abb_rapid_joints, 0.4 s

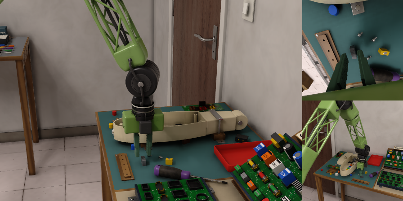R joints 15 41 113 1 26 72, 765 -189 826, 0 1 -100, 100 2 0, 24. Torso joints 593. Base. Camera 583 -1248 1414, 18 92 -36, 98 -19 0
MoveAbsJ [15.2,41.3,112.9,1.5,26.3,72.5], vmax, fine, tool0;
g_MoveTo 23.6;
Set_torso [593.4];
Set_base [0.0,0.0,0.0];

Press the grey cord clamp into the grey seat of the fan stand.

MoveAbsJ [15.1,41.4,113.0,0.1,25.6,74.5], vmax, fine, tool0;
Set_base [0.0,-0.1,0.0];
